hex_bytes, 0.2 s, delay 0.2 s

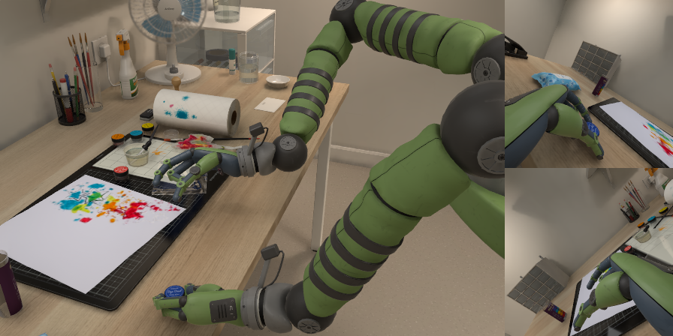R -158 518 823, -69 23 -68, -70 -2 71, 34, tips 16 6 146, 15 75 144, 6 34 79. L -128 626 650, -58 46 67, 80 19 57, 26, tips 16 -10 146, 15 -68 144, 7 -35 80. Camera 646, 0 50 87, 100 -1 0

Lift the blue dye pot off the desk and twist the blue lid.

7A16368BC8099BB84EB6E800800800800800800800800800800800800800800800EFA8017AC8078048507EB8007F17CC
